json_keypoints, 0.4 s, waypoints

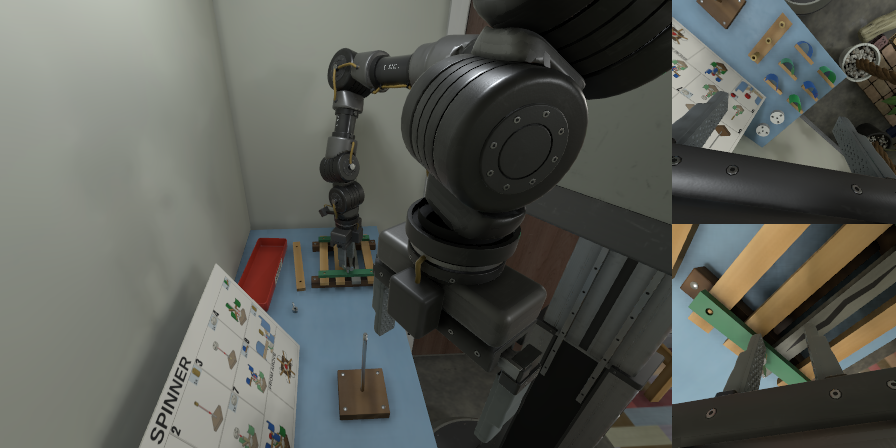R 160 -551 67, -1 0 -100, -88 -48 0, 42. L 457 -9 424, 0 0 -100, 0 100 0, 110. Base. Camera 628 102 687, -47 -71 -53, -83 56 -1
{"right": {"points": [160.5, -551.2, 186.7, 186.8, -536.0, 66.6, 132.8, -565.6, 66.8]}, "left": {"points": [456.8, -9.2, 543.6, 456.8, 56.0, 423.7, 456.8, -74.0, 423.5]}, "base": [0.0, 0.0, 0.000]}

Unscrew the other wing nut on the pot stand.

{"right": {"points": [166.9, -514.9, 187.8, 193.7, -500.1, 67.7, 139.3, -529.8, 67.9]}, "left": {"points": [457.4, -8.7, 543.4, 457.3, 56.3, 423.4, 457.3, -73.7, 423.4]}}
